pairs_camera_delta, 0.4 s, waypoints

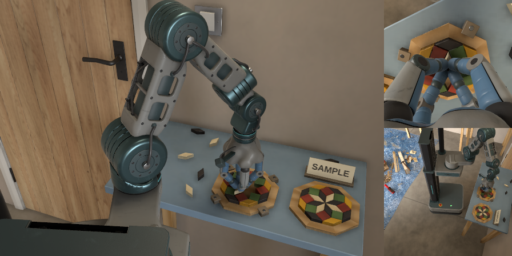R 135 152 1117, 1 81 59, -4 -58 81, 5, tips 0 -12 158, 13 0 158, 0 13 158, -13 0 157. Base. Camera 1626, -1 -81 -58

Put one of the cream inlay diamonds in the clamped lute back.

position x=+0 y=+9 z=+6 rotation rx=+0.0 ry=-0.2 rz=-0.2 grip=-5 thumb thumb_x=+0 thumb_y=+3 thumb_z=-2 index index_x=-6 index_y=+0 index_z=-3 middle middle_x=+0 middle_y=-5 middle_z=-3 ring ring_x=+5 ring_y=+0 ring_z=-3 | base forward=+0 left=+0 turn_left=+0.0
